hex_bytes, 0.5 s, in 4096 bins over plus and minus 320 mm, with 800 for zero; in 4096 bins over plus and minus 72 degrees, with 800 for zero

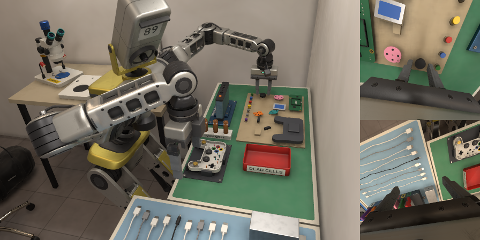R -26 490 588, 0 100 0, 39 0 92, 110. L 313 706 1266, 0 100 0, -95 0 32, 38. Base. Camera 738, -5 54 84, 100 9 0

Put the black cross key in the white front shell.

8008008008008008000008017FF80F7FD80080EBE0800800800
